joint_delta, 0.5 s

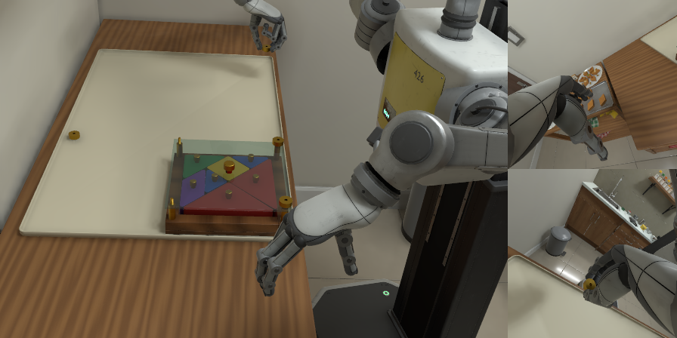R joints 85 116 -103 105 -66 108 15, 270 -549 134, -1 0 -100, -97 25 1, 19, tips 16 33 134, 26 68 135, 7 69 135, -12 47 60. L joints 50 121 -44 141 84 -50 53, 473 423 234, 0 0 -100, -100 0 0, 104, tips 9 10 133, 25 -112 135, 6 -113 135, -11 -113 131. Torso joints 627. Base. Camera 721 978 810, -23 -79 -57, -97 24 6

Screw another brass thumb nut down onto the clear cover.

R500501499499499500497485t500514496i499494498m500494498r500500500 L501500501502500498502500 B508542501
